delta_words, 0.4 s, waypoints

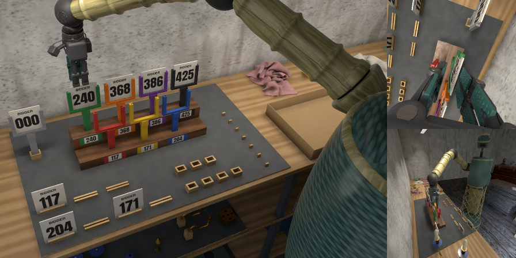R -316 773 1102, 0 100 1, -47 -1 88, 29. Base. Camera 1121, 5 66 75, 100 -8 0

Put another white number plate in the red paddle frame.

R left 26 down 73 near 120 tipaway 0 B500500500
